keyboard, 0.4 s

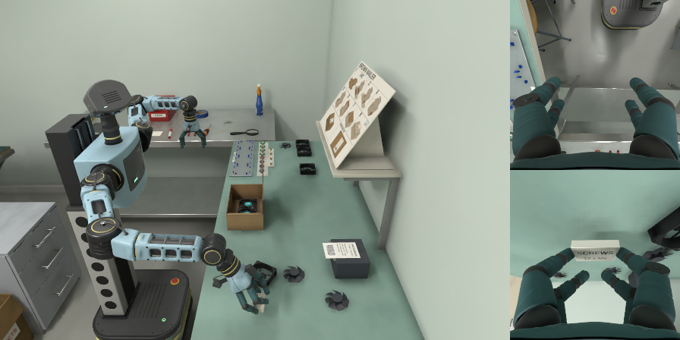R -4 829 698, 57 82 -7, 12 0 99, 53, tips 18 -34 131, 19 36 131, -19 17 128, -19 -16 128. L -340 753 1621, 0 100 0, -100 0 2, 95, tips 19 56 131, 19 -55 131, -19 -56 131, -19 55 131. Base. Camera 1698, -1 49 87, 100 3 0

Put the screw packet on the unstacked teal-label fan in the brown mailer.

R> a27 r23 w88 k1 q14 j4 x15 thumb 0 -9 3 index 0 14 5 middle 0 14 4 ring 0 -13 4
